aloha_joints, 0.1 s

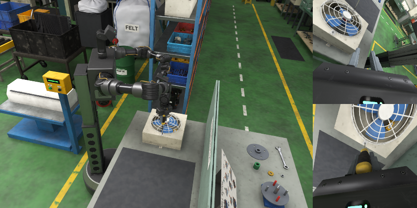R joints 113 41 -126 114 -65 8 -134, 476 -313 257, 0 0 -100, 92 40 0, 29. L joints 76 34 -78 86 -67 40 -119, 491 101 281, -39 -75 -54, -89 15 43, 30. Torso joints 911. Base. Camera 227 -1582 1363, 12 79 -60, 99 -12 4
[1.318, 0.600, -1.368, 1.494, -1.171, 0.702, -2.083, 0.27, 1.971, 0.719, -2.196, 1.998, -1.136, 0.133, -2.340, 0.26, 0.911, 0.000, 0.000, 0.000]

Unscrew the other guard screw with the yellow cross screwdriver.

[1.320, 0.595, -1.370, 1.487, -1.173, 0.704, -2.086, 0.27, 1.975, 0.712, -2.227, 1.993, -1.105, 0.128, -2.577, 0.00, 0.911, 0.000, 0.000, 0.000]
